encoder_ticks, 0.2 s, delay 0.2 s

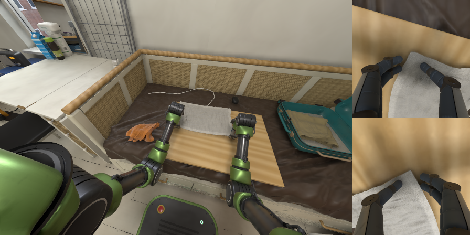R joints 1 22 98 -7 -78 -170, 651 -246 39, 4 0 -100, -98 20 -4, 36, tips 0 -27 146, 12 26 147, -12 27 146. L joints -10 23 97 -13 -79 -163, 649 142 41, 4 1 -100, 99 15 4, 37, tips 0 28 146, 12 -26 147, -12 -27 147. Torso joints 237. Base. Head 14 48. Camera 110 19 719, 65 16 -74, 24 -97 0
2062,2300,3160,1969,1158,108,36,0,-27,146,12,26,147,-12,27,146,1929,2307,3150,1902,1148,190,37,0,28,146,12,-26,147,-12,-27,147,237,0,0,2048,2207,2593

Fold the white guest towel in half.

2061,2295,3155,1969,1168,110,37,0,-28,146,12,26,147,-12,27,147,1930,2304,3146,1902,1156,191,37,0,27,146,12,-25,147,-12,-27,147,237,0,0,2048,2205,2593
